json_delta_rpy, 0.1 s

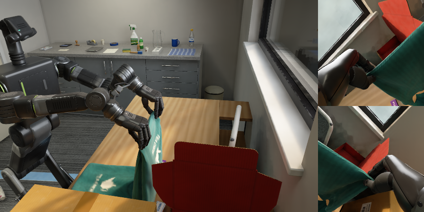R 738 -103 369, 19 2 -98, 93 32 19, 2, tips 21 34 125, 22 53 126, 5 49 127, -12 47 122, -28 49 109. L 679 105 363, 19 5 -98, -98 -11 -19, 3, tips 11 -33 124, 22 -49 125, 5 -52 127, -13 -48 122, -27 -49 110. Base. Camera 1138 -716 879, -42 79 -45, 89 46 -4

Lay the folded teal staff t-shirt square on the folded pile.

{"right": {"position": {"x": -0.6, "y": 0.1, "z": -3.7}, "rotation": {"roll": -0.3, "pitch": 0.5, "yaw": 0.0}, "grip": 0.00}, "left": {"position": {"x": -0.1, "y": 0.3, "z": -4.2}, "grip": 0.00}}
